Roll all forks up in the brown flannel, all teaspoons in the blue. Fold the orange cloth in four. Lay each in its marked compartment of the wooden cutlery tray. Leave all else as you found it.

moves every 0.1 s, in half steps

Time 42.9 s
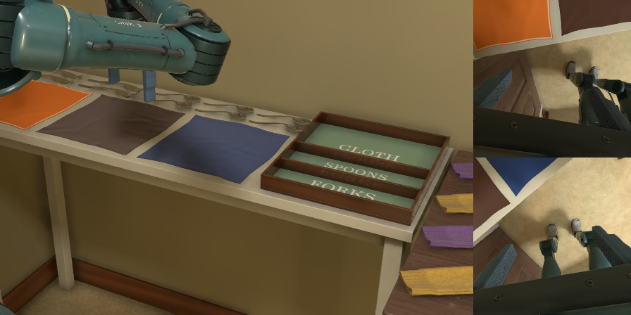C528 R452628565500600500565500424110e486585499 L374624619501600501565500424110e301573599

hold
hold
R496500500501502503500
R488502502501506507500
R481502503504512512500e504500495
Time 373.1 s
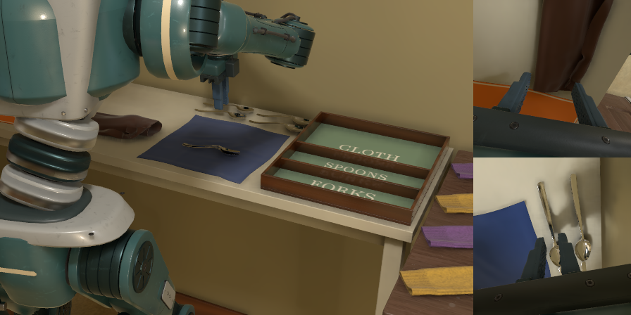C528 R492671648504600508544491589019e526608578 L409664642500600500461500408060e343613605

R502516501
R502520501
R501518503
R501512503
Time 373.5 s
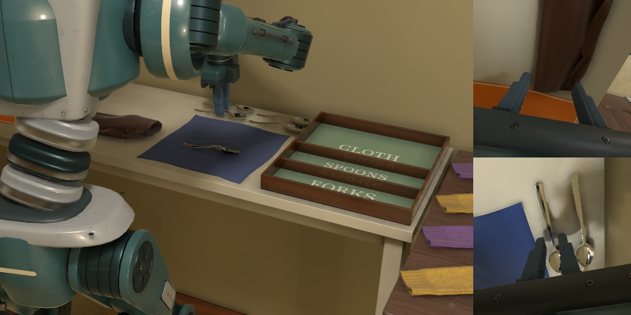C528 R493675648504600508544491589019e525610578 L409664642500600500461500408060e343613605

R502506501
hold
R500500500
R500500500500500500496
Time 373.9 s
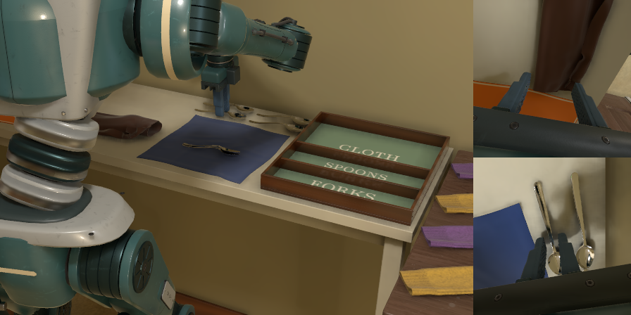C528 R493676649504600508544491589019e525610578 L409664642500600500461500408060e343613605

hold
R500500500500500500496
hold
R500500500500500500497
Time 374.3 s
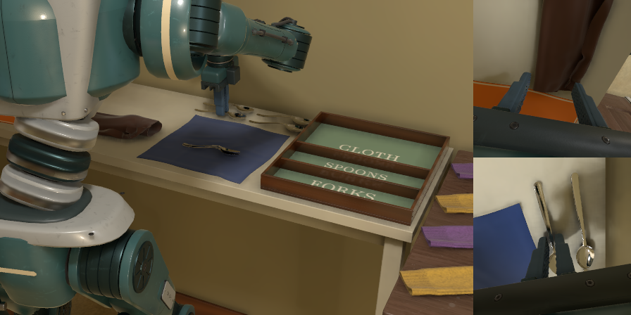C528 R493676649504600508544491589011e525610578 L409664642500600500461500408060e343613605

hold
R500500500500500500497
hold
hold
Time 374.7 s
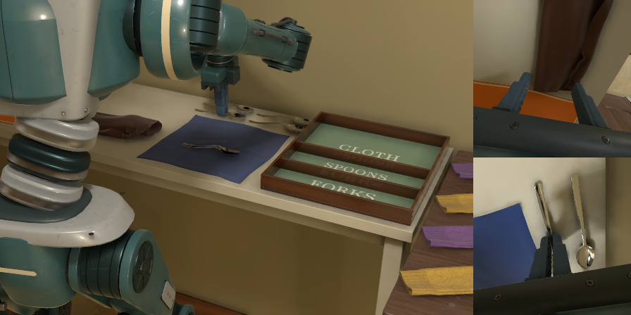C528 R493676649504600508544491589004e525610578 L409664642500600500461500408060e343613605

R500500500500500500505
hold
hold
hold
hold
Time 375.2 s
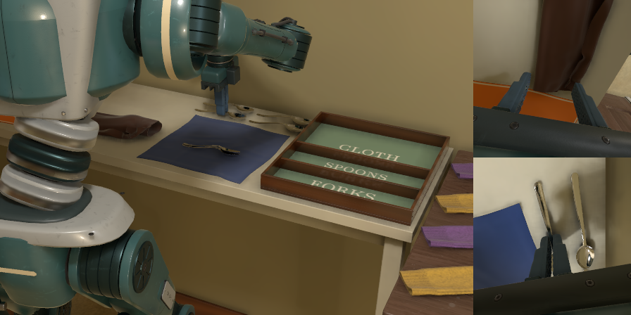C528 R493676649504600508544491589005e525610578 L409664642500600500461500408060e343613605

R499488497
R497474497
R496462494
R495460487
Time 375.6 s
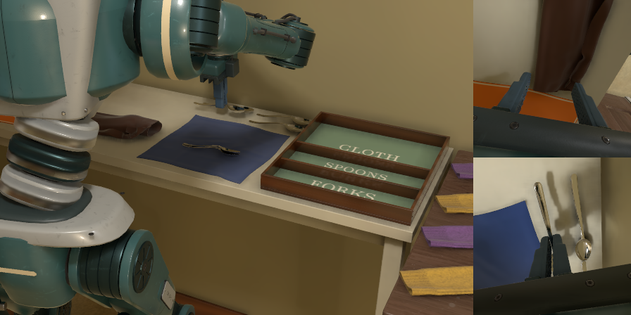C528 R492670647504600508544491590005e526609577 L409664642500600500461500408060e343613605

R495462474
R495468459
R496474442e538490470
R495478427e544490462
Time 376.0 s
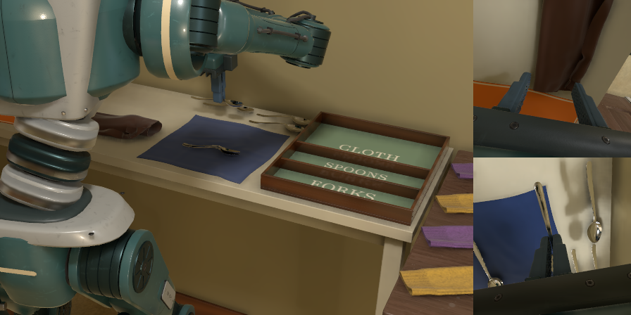C528 R491664639504600508544491589005e533606573 L409664642500600500461500408060e343613605

R498482421e543494457
R497490417e540498456
R494500415
R493510411
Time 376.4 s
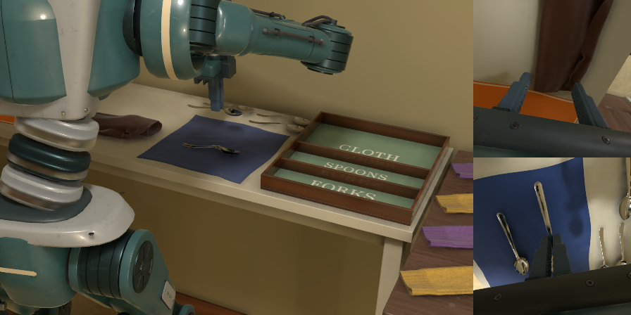C528 R490662618504600508544491590005e542606563 L409664642500600500461500408060e343613605

R491520410
R491526412
R492526430
R494526452
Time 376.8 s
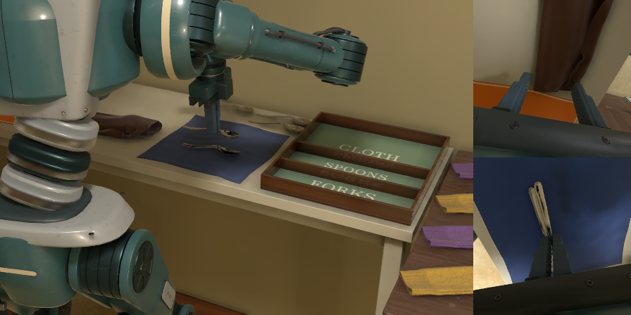C528 R489667601504600508544491589005e547608553 L409664642500600500461500408060e343613605

R497524475
R500520494
R500518500
R500518500
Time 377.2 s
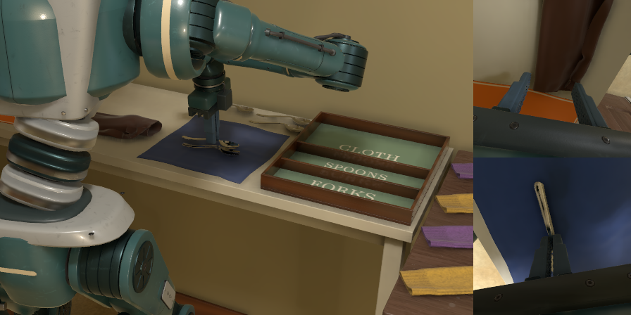C528 R489671600504600507544491590005e547609552 L409664642500600500461500408060e343613605

R500514500
R500508500
hold
hold
